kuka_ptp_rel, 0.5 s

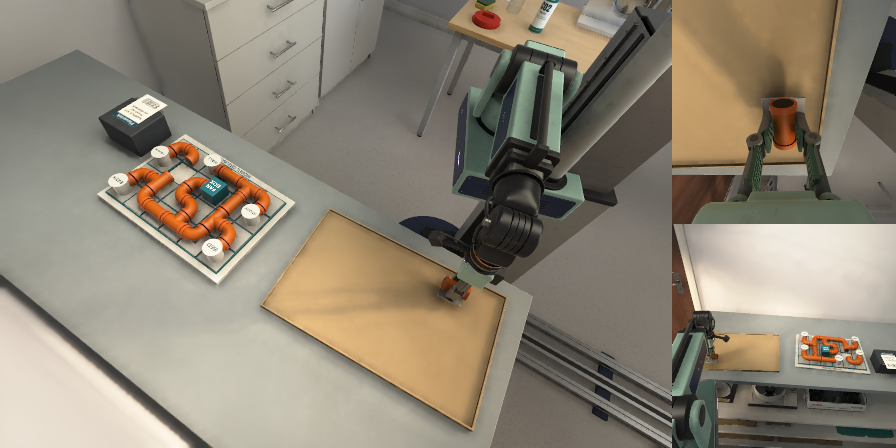R joints -82 89 6 6 0 -89 96, 116 468 45, 0 0 -100, -25 -97 0, 26. Torso joints 610. Base. Camera 361 837 711, 6 -56 -83, -96 -25 10

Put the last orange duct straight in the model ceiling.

PTP_REL {A1 5.84, A2 6.34, A3 1.6, A4 1.7, A5 0.08, A6 -6.21, A7 -11.35}
GRIP(18.2)
